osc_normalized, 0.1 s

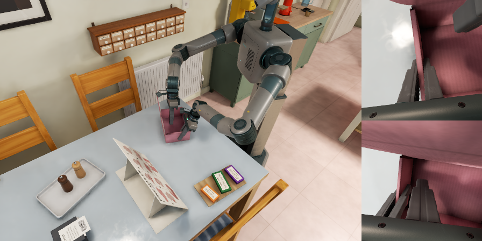R 634 137 117, 10 25 -96, -4 -97 -25, 0. L 595 202 38, 44 -1 -90, -4 -100 -1, 9. Base. Camera 834 1105 1100, -19 -69 -70, -97 24 2

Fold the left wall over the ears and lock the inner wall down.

[0.002, 0.062, -0.047, 0.011, 0.008, 0.009, 1.00, 0.000, 0.000, 0.000, 0.000, 0.000, 0.000, 0.91, 0.000, 0.000, 0.000]
